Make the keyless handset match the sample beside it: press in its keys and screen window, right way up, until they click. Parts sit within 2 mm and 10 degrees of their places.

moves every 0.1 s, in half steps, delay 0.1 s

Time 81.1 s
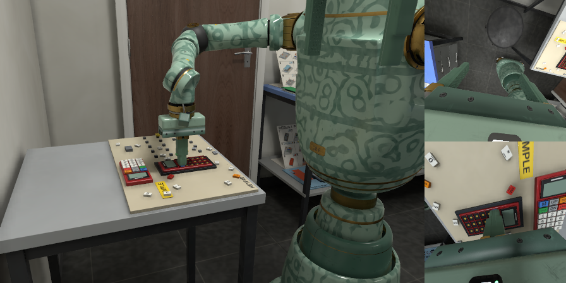C519 R488587452500600500407500462000e491510521 L543508346499600500462500593110e615448347

R512476517500478500500
R526478534499454502500
R541486556500424500500
R547492570500404500500
R552498579501392498500
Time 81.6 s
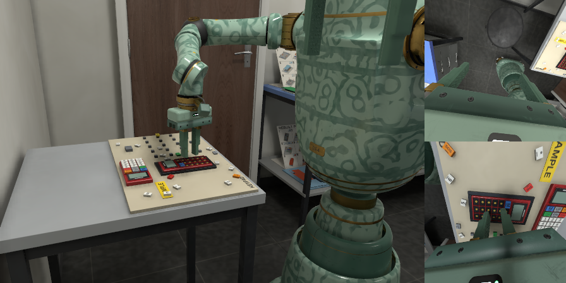C519 R496583462500600500437500423024e492504531 L543508346500600500462500593110e616448347

R555502582503388499500
R554506579503392499500
R551510572502400501500
R539512555501424498500
R526510538501448498500
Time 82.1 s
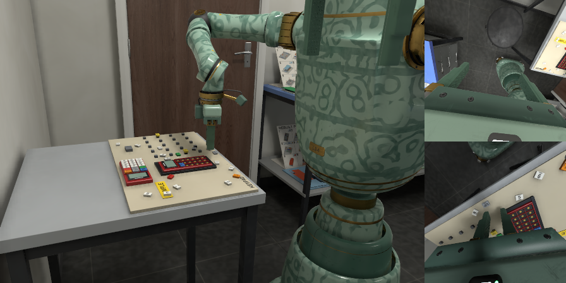C519 R509585481500600499521499402024e497499545 L543508346500600500462500593110e616448347

R513506519503474499500
hold
hold
R500500500500500500500
hold
hold
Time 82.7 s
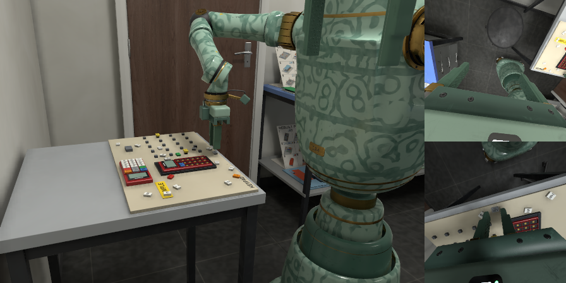C519 R510586483501600500532500405024e498499547 L543508346500600500462500593110e615448347

R502510501
R502520501
R502522501498500499500
R502518501
R502510501
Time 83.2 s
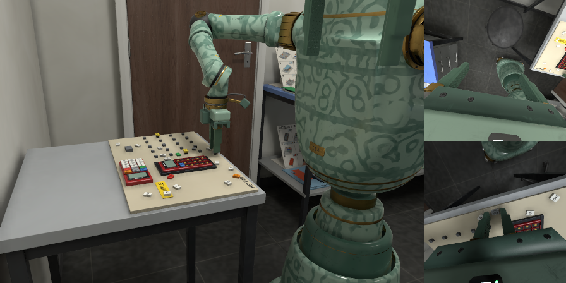C519 R511589483501600500532499405024e497501546 L543508346500600500462500593110e615448347

R502504501500500500491
R500500500
R500500500500500500497
hold
R500496500
R502480501
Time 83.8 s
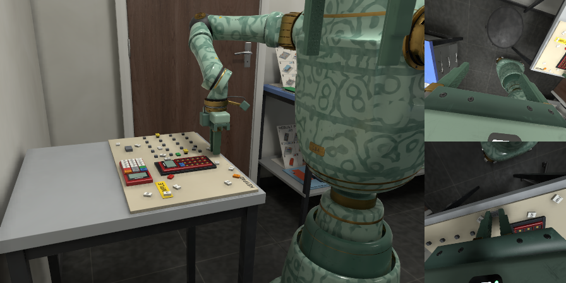C519 R511590483501600499532499405017e497501546 L543508346500600500462500593110e615448347

R499462497
R485464480
R464476459500498500500
R441486436500496500500
R427490419500494500500
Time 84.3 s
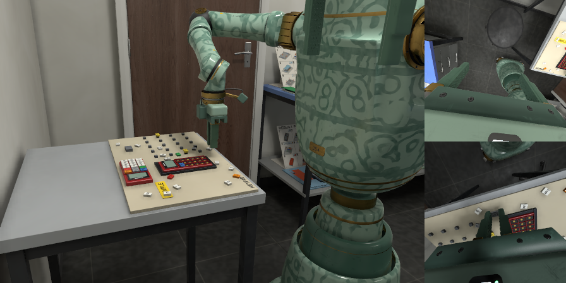C519 R506584478501600500533499406017e495497541 L543508346500600500462500593110e615448347

R423498412500494500500
R427506419499494502500
R443510437499496502500
R463510457
R481508478
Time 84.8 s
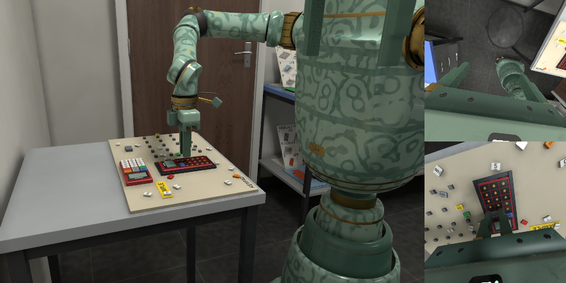C519 R488585458501600500537500407017e491499523 L543508346500600500462500593110e615448347

hold
hold
hold
hold
R502502501
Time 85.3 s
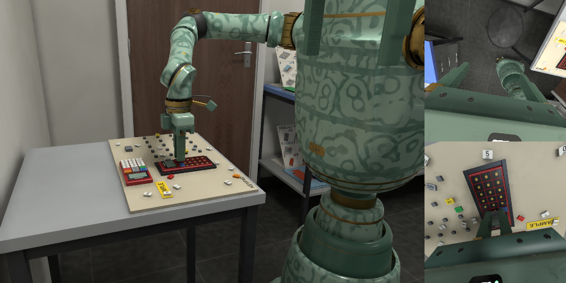C519 R486586457501600500537500407017e491499522 L543508346500600500462500593110e615448347

R502504501501498498500
R502506501
R502506501
R502504501
R502502501500500500505
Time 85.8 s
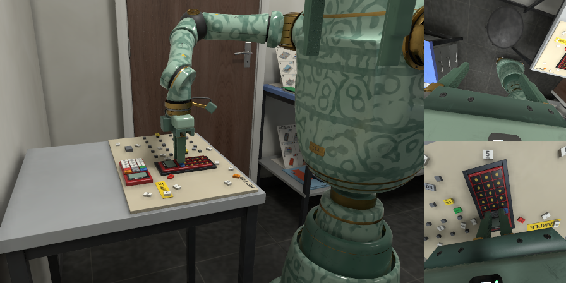C519 R487587457502600500538500408017e491500522 L543508346500600500462500593110e615448347

hold
hold
R500492500
R500486500499500502479
R500488500
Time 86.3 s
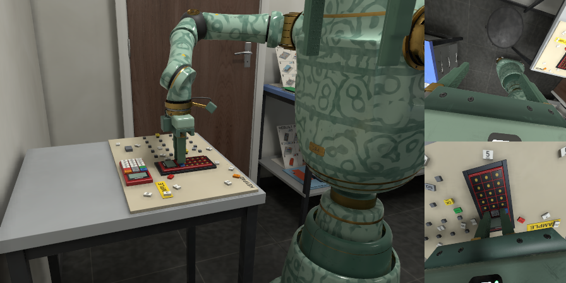C519 R487586457501600500538500408004e491500522 L543508346500600500462500593110e615448347

hold
hold
R501500503
R502508501
R502516501
R500522500
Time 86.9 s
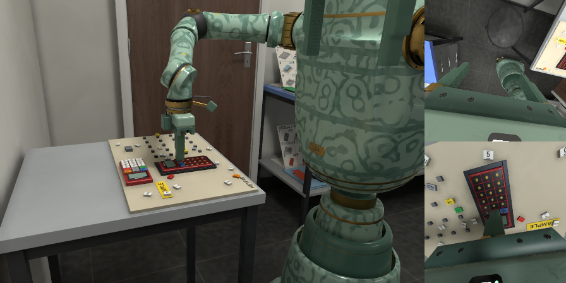C519 R487587457501600500538500408000e491500522 L543508346500600500462500593110e615448347

R500522500
R499520502
hold
R499520502
hold
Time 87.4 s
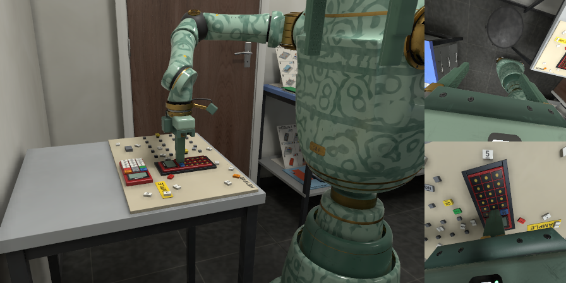C519 R487588457501600500538500407000e491501522 L543508346499600500462500593110e615448347

R499518502
R499500502
R504484500501498498524
R526476490500484500500
R558476478499466502500
R593486465500446500500
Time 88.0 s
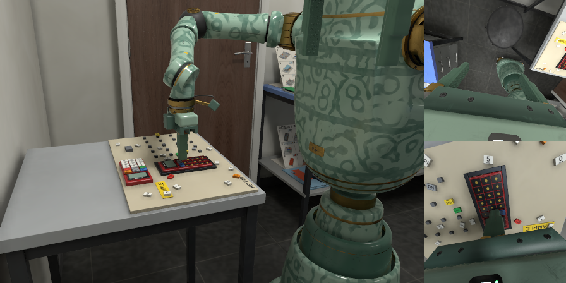C519 R492584455501600500548500413000e491498520 L543508346500600500462500593110e615448347

R614494457500432500500
R622502454500428500500
R616508458500432500500
R592512467500446500500
R561514477500464500500
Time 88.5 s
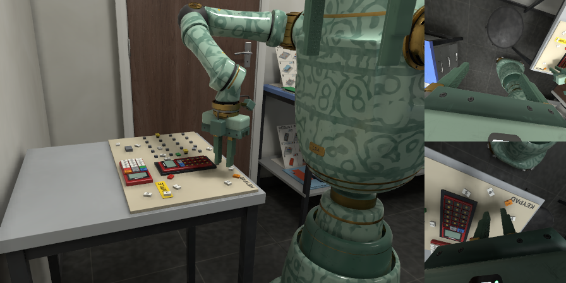C519 R520585444500600500588500453024e492496502 L543508346500600500462500593110e615448347

R531508490501482498500
hold
R502500501498500499500
R500500500
hold
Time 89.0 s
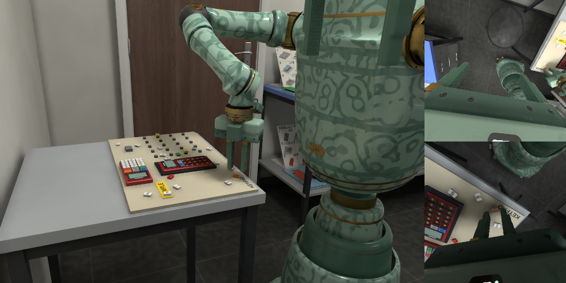C519 R524586443501600500592499461024e493497499 L543508346500600500462500593110e615448347

hold
R500510500
R500520500
R502522501
R500518500
R499510502
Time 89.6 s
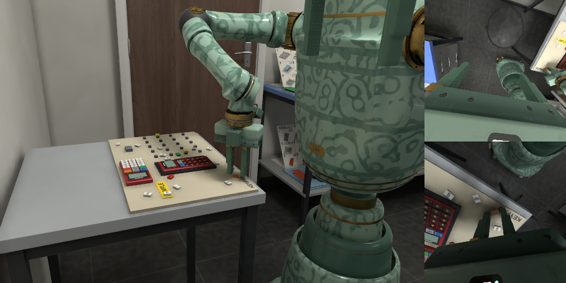C519 R524590443501600500592499460024e493500498 L543508346500600500462500593110e615448347

R500504500500500500491
R502500501
hold
R502500501500500500497
R500496500
R500478500
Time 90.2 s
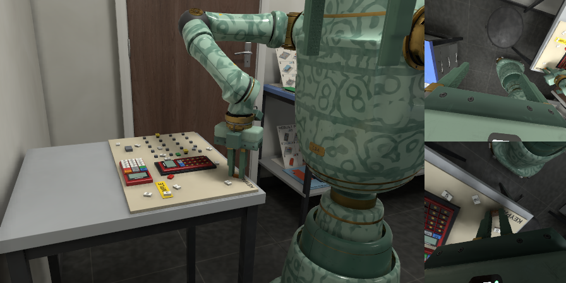C519 R524591443501600500592499460017e493500498 L543508346500600500462500593110e615448347

R497462503500502500500
R482466511500512500500
R460478521500524500500
R430486532500538500500
R410490543500550500500
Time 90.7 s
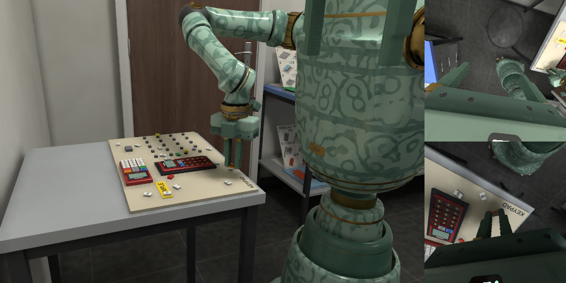C519 R518584445501600500587499450017e492496507 L543508346500600500462500593110e616448347

R401494547500556500500
R401498549500558500500
R402504546502556501500
R410510543502550501500
R432510533500538500500
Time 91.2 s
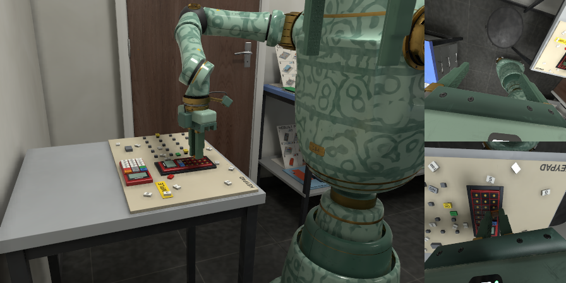C519 R493584457501600500552500415017e491497523 L543508346499600500462500593110e616448347

R455508521499526502500
R478504510499514502500
R494502504
hold
R502500501
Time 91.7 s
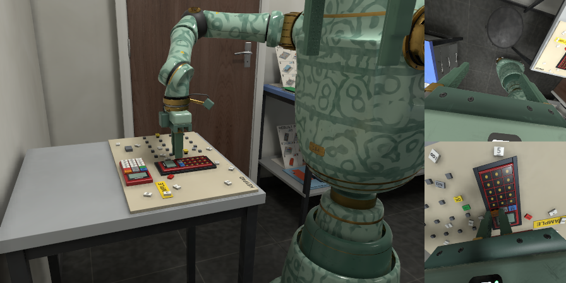C519 R485586461501600500537499407017e492498526 L543508346500600500462500593110e616448347

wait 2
R500502500
R500504500502500501500
R500506500
R501506498
R500506500
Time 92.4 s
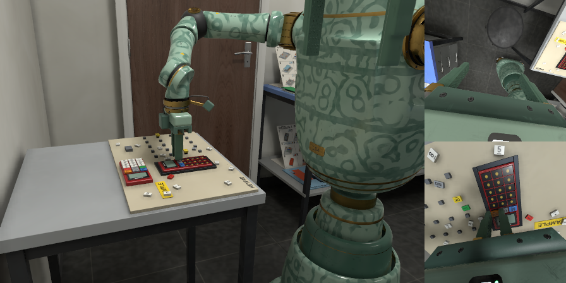C519 R484587461500600501537500407017e492499525 L543508346500600500462500593110e615448347

R502502501500500500505
R502500501
hold
R502492501
R502486501498500499479
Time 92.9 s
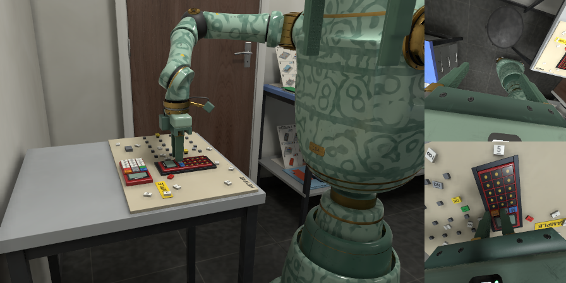C519 R485587461501600501537500407022e492499525 L543508346500600500462500593110e615448347

R502488501
hold
hold
hold
R500508500
R500518500
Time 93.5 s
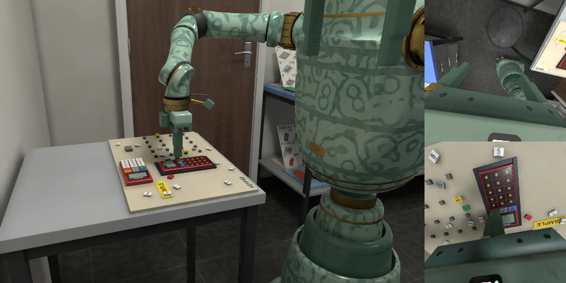C519 R485586461501600500537499407000e492499526 L543508346500600500462500593110e615448347

R502522501
R502522501
R501524503
hold
hold
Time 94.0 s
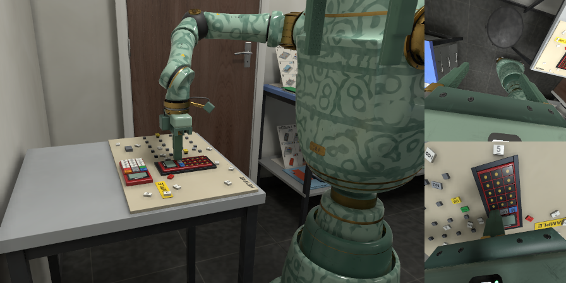C519 R485588461500600500537499407000e492500525 L543508346499600500462500593110e615448347

hold
R502502501
R501484507501498498524
R498474539501494498500
R495476574500492500500
R492496584500492500500
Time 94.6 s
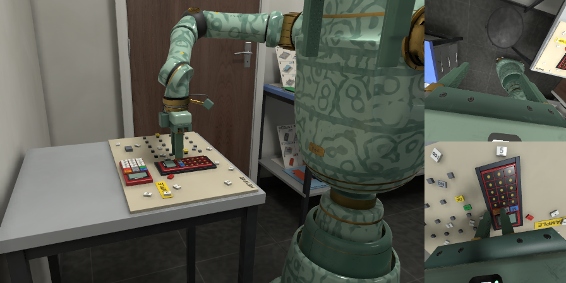C519 R484584466501600500540500408024e493497533 L543508346500600500462500593110e616448347

R494514572500492500500
R494514541
hold
R501500503
hold
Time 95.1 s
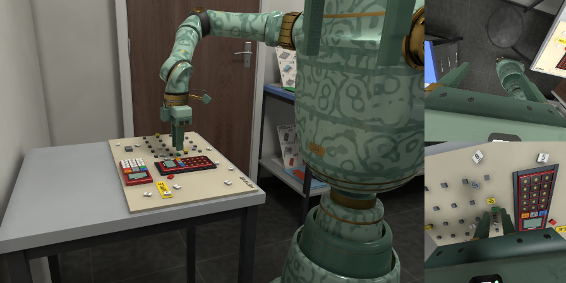C519 R483586478501600500544499410024e495497541 L543508346500600500462500593110e616448347

hold
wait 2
R501508498
R503518499
R502522501500502500500
R501518503
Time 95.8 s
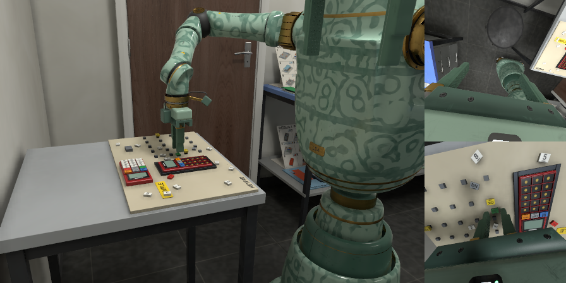C519 R483589478501600500544500410024e495499540 L543508346500600500462500593110e615448347

R500510500
R500504500500500500491
hold
hold
R502500501500500500497
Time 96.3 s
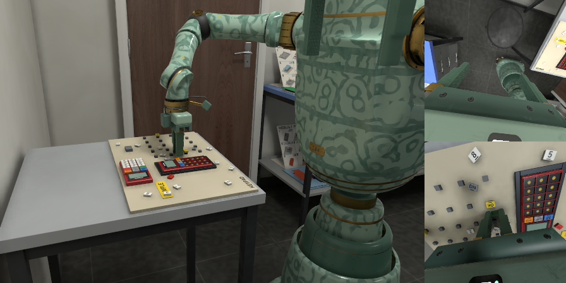C519 R483591478501600500543500410017e495500540 L543508346500600500462500593110e615448347

R502496501
R502480501
R501462498500502500500
R503466493500522500500
R506482487500548500500
R509492480499578502500
